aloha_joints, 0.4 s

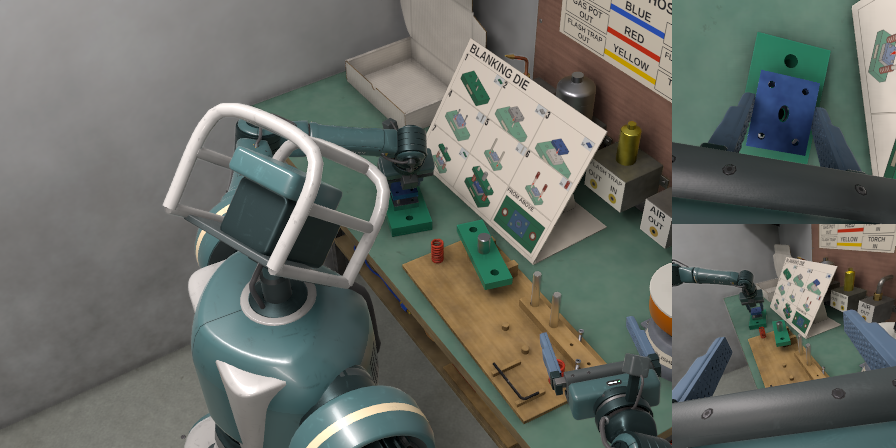R joints 24 19 18 123 -83 88 -35, 415 -166 336, 32 95 -7, 94 -31 10, 110. L joints 71 72 -84 91 -126 83 101, 464 541 73, 11 48 -87, 97 -23 -1, 56. Torso joints 360. Base. Camera -130 -765 1275, 23 70 -67, 92 -39 -9
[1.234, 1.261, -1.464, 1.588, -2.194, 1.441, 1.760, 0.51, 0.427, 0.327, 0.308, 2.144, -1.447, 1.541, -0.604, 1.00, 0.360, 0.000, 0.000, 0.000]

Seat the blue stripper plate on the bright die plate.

[1.231, 1.261, -1.463, 1.597, -2.198, 1.438, 1.768, 0.42, 0.426, 0.327, 0.309, 2.144, -1.446, 1.541, -0.605, 1.00, 0.360, 0.000, 0.000, 0.000]
